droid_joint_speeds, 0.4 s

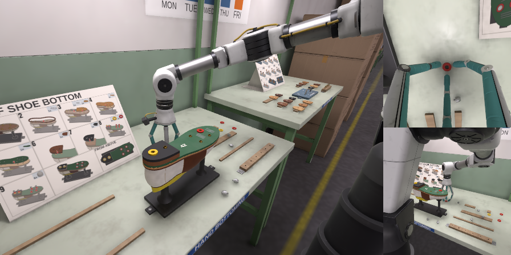R joints 71 17 -96 52 -99 70 -93, 624 -59 19, 0 0 -100, 65 -76 0, 32, tips 0 -23 200, 20 11 199, -19 11 199. Torso joints 455. Base. Camera 242 495 482, 39 -80 -45, -89 -46 5

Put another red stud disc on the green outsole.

[-0.01, -0.01, 0.00, -0.02, 0.00, -0.01, -0.01, 0.83, 0.000, 0.008, 0.000, -0.005, -0.002, -0.001, 0.006, -0.003, 0.000, 0.000, 0.000, 0.000, 0.000]
